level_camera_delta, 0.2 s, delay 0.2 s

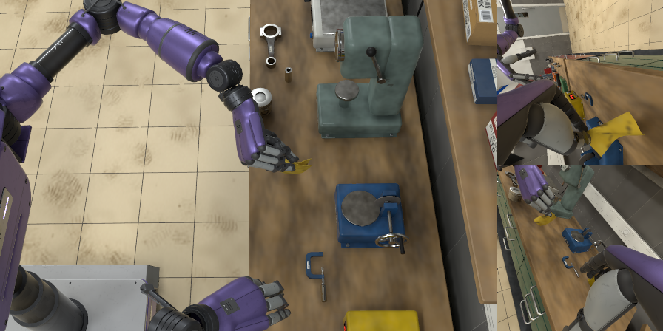R -85 1485 354, 1 100 0, 82 -1 57, 168, tips 26 -19 216, 37 183 218, 7 183 219, -22 184 213, -49 181 180. L 67 1579 844, 83 52 -20, 29 -9 95, 0, tips 26 -66 219, 29 -92 220, 11 -79 110, -18 -75 98, -39 -74 89. Camera 1728, -3 88 47, 100 4 0

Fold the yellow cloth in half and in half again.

R501501498500500500500t500500500i500500500m500500500r500500500l500500500 L490524458530498492500t501487496i502512496m500500500r500500500l501500500
